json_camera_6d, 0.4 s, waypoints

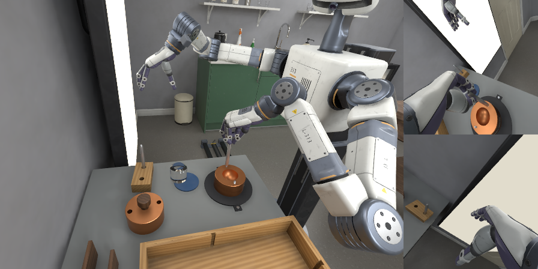R -160 -174 730, -7 84 54, -97 7 -22, 96, tips 15 -12 123, 21 106 124, 4 106 125, -13 107 122, -28 104 102. L 99 17 643, -12 80 59, 95 27 -17, 0, tips 15 -41 124, 24 -60 126, 6 -53 124, -9 -40 58, -20 -38 54. Camera 529, 7 -84 -54
{"right": {"position": [-0.160, -0.174, 0.730], "rotation": [0.225, 0.537, -0.813, -0.972, 0.067, -0.224], "gripper": 0.096, "thumb": [0.015, -0.012, 0.123], "index": [0.021, 0.106, 0.124], "middle": [0.004, 0.106, 0.125], "ring": [-0.013, 0.107, 0.122], "little": [-0.028, 0.104, 0.102]}, "left": {"position": [0.099, 0.017, 0.643], "rotation": [0.293, -0.541, 0.789, 0.948, 0.271, -0.166], "gripper": 0.000, "thumb": [0.015, -0.041, 0.124], "index": [0.024, -0.060, 0.126], "middle": [0.006, -0.053, 0.124], "ring": [-0.009, -0.040, 0.058], "little": [-0.020, -0.038, 0.054]}}

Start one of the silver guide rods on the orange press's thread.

{"right": {"position": [-0.160, -0.174, 0.730], "rotation": [0.225, 0.537, -0.813, -0.972, 0.068, -0.224], "gripper": 0.096, "thumb": [0.015, -0.012, 0.123], "index": [0.021, 0.106, 0.124], "middle": [0.004, 0.106, 0.125], "ring": [-0.013, 0.107, 0.122], "little": [-0.028, 0.104, 0.102]}, "left": {"position": [0.098, 0.022, 0.646], "rotation": [0.293, -0.540, 0.789, 0.948, 0.271, -0.166], "gripper": 0.000, "thumb": [0.016, -0.056, 0.118], "index": [0.022, -0.050, 0.122], "middle": [0.006, -0.050, 0.123], "ring": [-0.010, -0.040, 0.058], "little": [-0.020, -0.039, 0.054]}}
